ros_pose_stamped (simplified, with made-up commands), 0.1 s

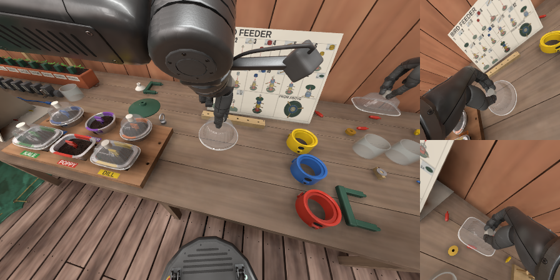R 552 -606 145, 0 0 -100, 96 -26 0, 8, tips 15 36 124, 24 57 125, 6 61 125, -10 42 56, -22 42 51. L 420 -44 169, 0 0 -100, -96 27 0, 10, tips 15 -34 124, 23 -59 125, 6 -59 125, -10 -42 56, -22 -42 51. Base. Camera 175 -7 395, 63 -3 -77, -4 -100 1
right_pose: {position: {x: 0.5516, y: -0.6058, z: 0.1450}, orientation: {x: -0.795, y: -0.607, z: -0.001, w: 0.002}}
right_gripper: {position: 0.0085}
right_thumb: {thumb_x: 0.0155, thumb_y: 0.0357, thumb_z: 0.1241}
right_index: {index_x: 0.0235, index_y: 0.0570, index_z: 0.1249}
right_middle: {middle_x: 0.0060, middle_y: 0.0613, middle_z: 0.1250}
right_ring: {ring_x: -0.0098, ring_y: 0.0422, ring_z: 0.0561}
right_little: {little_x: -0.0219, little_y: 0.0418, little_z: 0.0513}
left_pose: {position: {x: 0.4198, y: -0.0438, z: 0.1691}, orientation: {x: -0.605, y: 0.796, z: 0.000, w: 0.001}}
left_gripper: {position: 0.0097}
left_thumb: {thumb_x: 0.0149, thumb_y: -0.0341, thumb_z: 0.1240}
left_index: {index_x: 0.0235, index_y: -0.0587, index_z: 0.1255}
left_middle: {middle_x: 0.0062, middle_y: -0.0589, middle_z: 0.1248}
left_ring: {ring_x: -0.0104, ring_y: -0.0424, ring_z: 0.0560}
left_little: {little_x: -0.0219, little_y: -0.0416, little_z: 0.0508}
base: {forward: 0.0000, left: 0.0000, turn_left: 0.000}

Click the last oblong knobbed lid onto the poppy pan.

right_pose: {position: {x: 0.5518, y: -0.6065, z: 0.1444}, orientation: {x: -0.795, y: -0.607, z: -0.001, w: 0.002}}
right_gripper: {position: 0.0000}
right_thumb: {thumb_x: 0.0171, thumb_y: 0.0574, thumb_z: 0.1157}
right_index: {index_x: 0.0217, index_y: 0.0482, index_z: 0.1210}
right_middle: {middle_x: 0.0057, middle_y: 0.0503, middle_z: 0.1201}
right_ring: {ring_x: -0.0098, ring_y: 0.0423, ring_z: 0.0557}
right_little: {little_x: -0.0214, little_y: 0.0414, little_z: 0.0517}
left_pose: {position: {x: 0.4199, y: -0.0445, z: 0.1690}, orientation: {x: -0.605, y: 0.796, z: 0.000, w: 0.001}}
left_gripper: {position: 0.0000}
left_thumb: {thumb_x: 0.0171, thumb_y: -0.0541, thumb_z: 0.1159}
left_index: {index_x: 0.0214, index_y: -0.0472, index_z: 0.1215}
left_middle: {middle_x: 0.0055, middle_y: -0.0502, middle_z: 0.1206}
left_ring: {ring_x: -0.0106, ring_y: -0.0426, ring_z: 0.0558}
left_little: {little_x: -0.0212, little_y: -0.0408, little_z: 0.0512}
base: {forward: 0.0000, left: 0.0025, turn_left: -0.002}
